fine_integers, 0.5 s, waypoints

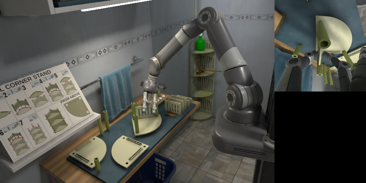R 606 -184 135, 26 23 -94, -52 85 6, 14, tips 0 -20 176, 30 124 158, 0 18 178, -30 122 160. Base. Camera 100 949 802, 40 -82 -42, -91 -40 -9
60650,-18435,13460,-7465,27092,2208,1446,0,-2006,17565,3034,12381,15776,0,1770,17801,-3034,12180,15969,0,0,0

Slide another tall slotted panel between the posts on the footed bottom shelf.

60471,-18507,15946,-7464,27091,2206,1501,0,-2026,17561,3034,12441,15739,0,1749,17802,-3034,12546,15617,3,0,1
